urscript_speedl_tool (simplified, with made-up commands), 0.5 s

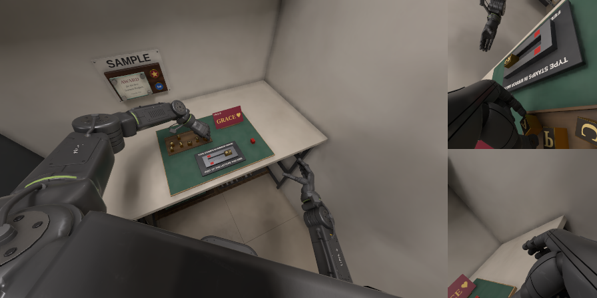R 287 549 302, -62 10 78, 78 -7 62, 81, tips 13 -10 103, 18 89 104, 3 90 105, -11 90 102, -24 88 86. L -98 586 496, 15 95 29, -89 0 46, 17, tips 12 -18 104, 13 -60 106, 5 -36 62, -9 -33 55, -18 -33 50. Base. Camera 623, 0 81 59, 100 0 0

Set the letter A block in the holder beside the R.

right: speedl(in_tool([0.000, 0.000, 0.000, 0.00, 0.00, 0.00]), a=5)
right: rq_move(0)
right: set_thumb([0.000, 0.000, 0.000])
right: set_index([0.000, 0.000, 0.000])
right: set_middle([0.000, 0.000, 0.000])
right: set_ring([0.000, 0.000, 0.000])
right: set_little([0.000, 0.000, 0.000])
left: speedl(in_tool([0.000, 0.000, 0.000, 0.00, 0.00, 0.00]), a=5)
left: rq_move(228)
left: set_thumb([0.000, -0.012, 0.001])
left: set_index([0.000, 0.016, 0.000])
left: set_middle([0.000, 0.000, 0.000])
left: set_ring([0.000, 0.000, 0.000])
left: set_little([0.000, 0.000, 0.000])
set_base([0.000, 0.000, 0.000])
